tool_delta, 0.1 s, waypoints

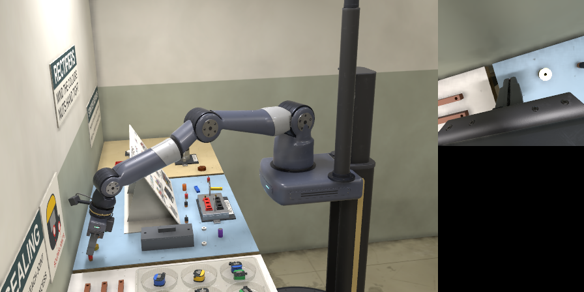R -401 731 1268, -31 95 -5, -15 0 99, 2. Base. Camera 771, -1 31 95, 100 2 0

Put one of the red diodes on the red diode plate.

R449530446494501519498 B501500500
